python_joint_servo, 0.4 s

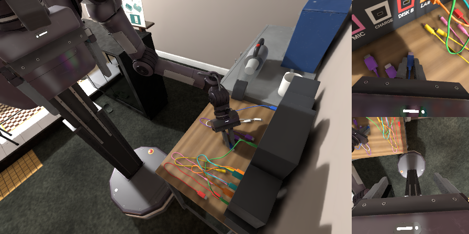R joints 155 16 -111 124 -50 50 -156, 308 -5 495, 0 0 -100, 0 -100 0, 110. L joints 2 14 20 66 -53 -30 -9, 507 304 16, 51 -38 -77, -59 -81 1, 15. Torso joints 874. Base. Camera 627 -61 676, -49 41 -77, 77 61 -16
right.servo_j([2.698, 0.284, -1.939, 2.162, -0.871, 0.871, -2.717])
right.gripper.move(0.110)
left.servo_j([0.028, 0.241, 0.352, 1.158, -0.930, -0.527, -0.158])
left.gripper.move(0.015)
torso.move(0.874)
base.move(0.000, 0.000, 0.000)

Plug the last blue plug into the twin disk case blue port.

right.servo_j([2.698, 0.285, -1.938, 2.165, -0.871, 0.870, -2.714])
left.servo_j([-0.038, 0.219, 0.389, 1.261, -0.942, -0.550, -0.119])
left.gripper.move(0.007)
